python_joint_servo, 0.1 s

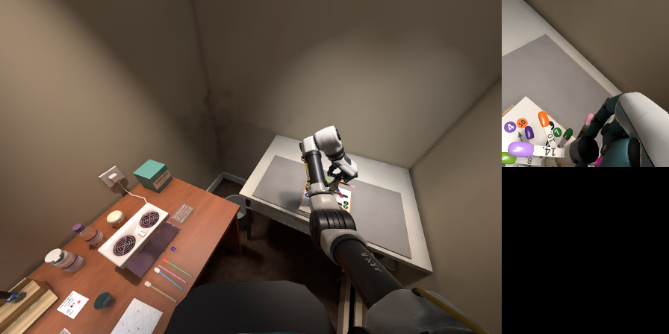R joints 45 6 59 -34 -111 95, 532 -388 970, 0 0 -100, -34 -94 0, 17, tips 16 25 107, 18 68 108, 7 45 63, -10 43 56, -22 42 51. Torso joints 411. Base. Camera 77 -5 1516, 70 -1 -72, -2 -100 0
arm.servo_j([0.778, 0.104, 1.033, -0.589, -1.936, 1.661])
arm.gripper.move(0.017)
arm.move_thumb(0.016, 0.025, 0.107)
arm.move_index(0.018, 0.068, 0.108)
arm.move_middle(0.007, 0.045, 0.063)
arm.move_ring(-0.010, 0.043, 0.056)
arm.move_little(-0.022, 0.042, 0.051)
torso.move(0.411)
base.move(0.000, 0.000, 0.000)

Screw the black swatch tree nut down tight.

arm.servo_j([0.669, 0.115, 1.227, -0.578, -1.829, 1.374])
arm.move_middle(0.007, 0.045, 0.062)
arm.move_ring(-0.010, 0.043, 0.055)
arm.move_little(-0.022, 0.043, 0.051)
